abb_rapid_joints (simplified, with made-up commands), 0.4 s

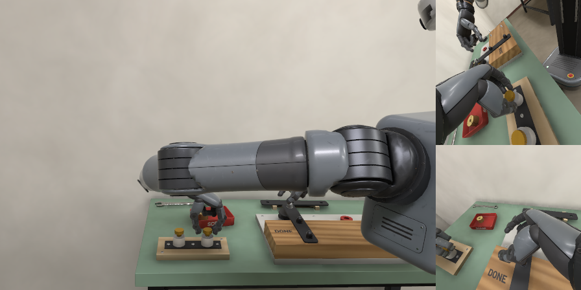R joints 25 54 -53 134 13 -65 120, 506 -40 142, 18 66 -73, 91 -40 -14, 27, tips 17 17 123, 26 76 125, 6 44 75, -13 40 67. L joints 61 61 -78 67 -51 72 77, 556 207 71, 2 1 -100, 31 95 1, 30, tips 17 -23 123, 26 -70 124, 6 -70 124, -13 -40 67. Torso joints 699. Base. Camera -294 729 571, 82 -52 -25, -53 -85 5
T_ROB_R: MoveAbsJ [24.6,54.5,-52.6,134.1,12.8,-65.1,119.9], v10, fine, tool0;
T_ROB_R: g_MoveTo 26.8;
T_ROB_R: Set_thumb [16.6,16.5,123.4];
T_ROB_R: Set_index [26.2,75.7,125.0];
T_ROB_R: Set_middle [5.6,43.9,74.8];
T_ROB_R: Set_ring [-13.1,40.1,66.5];
T_ROB_L: MoveAbsJ [61.1,60.9,-77.7,67.5,-50.7,72.0,76.6], v10, fine, tool0;
T_ROB_L: g_MoveTo 30.2;
T_ROB_L: Set_thumb [16.7,-23.5,123.1];
T_ROB_L: Set_index [25.6,-69.8,124.2];
T_ROB_L: Set_middle [5.6,-70.5,124.1];
T_ROB_L: Set_ring [-13.1,-40.4,66.8];
Set_torso [699.3];
Set_base [0.0,0.0,0.0];

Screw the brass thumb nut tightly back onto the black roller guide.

T_ROB_R: MoveAbsJ [24.6,54.5,-52.6,134.0,12.8,-65.0,119.9], v10, fine, tool0;
T_ROB_R: g_MoveTo 27.0;
T_ROB_R: Set_thumb [16.7,16.7,123.4];
T_ROB_R: Set_index [25.7,75.5,125.0];
T_ROB_R: Set_middle [5.6,44.1,74.4];
T_ROB_R: Set_ring [-13.2,40.2,66.4];
T_ROB_L: MoveAbsJ [57.6,76.1,-79.8,90.6,-57.7,35.9,123.1], v300, fine, tool0;
T_ROB_L: g_MoveTo 23.2;
T_ROB_L: Set_thumb [16.7,-27.5,123.1];
T_ROB_L: Set_index [25.6,-66.8,124.2];
T_ROB_L: Set_middle [5.6,-66.5,124.1];
T_ROB_L: Set_ring [-13.3,-40.3,66.9];
